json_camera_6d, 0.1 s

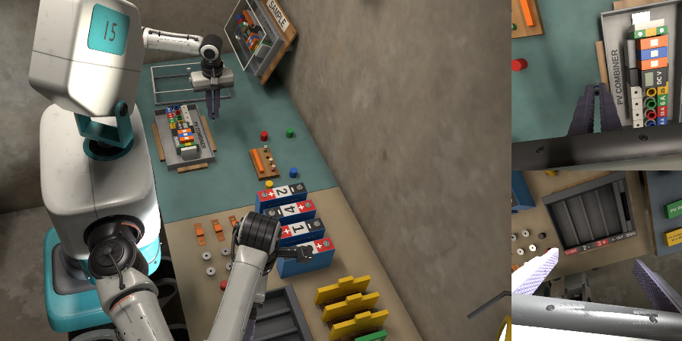R -8 275 988, -6 66 75, -13 73 -66, 128. L -143 -191 1610, -5 67 74, -96 18 -23, 9. Base. Camera 1187, 6 -66 -75
{"right": {"position": [-0.008, 0.275, 0.988], "rotation": [0.989, 0.137, -0.046, -0.133, 0.735, -0.665], "gripper": 0.128}, "left": {"position": [-0.143, -0.191, 1.610], "rotation": [0.287, 0.720, -0.632, -0.957, 0.183, -0.226], "gripper": 0.009}, "base": [0.000, 0.000, 0.000]}

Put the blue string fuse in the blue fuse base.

{"right": {"position": [-0.008, 0.275, 0.988], "rotation": [0.989, 0.137, -0.047, -0.133, 0.735, -0.665], "gripper": 0.128}, "left": {"position": [-0.189, -0.215, 1.623], "rotation": [0.295, 0.722, -0.626, -0.954, 0.184, -0.236], "gripper": 0.000}, "base": [0.000, 0.000, 0.000]}
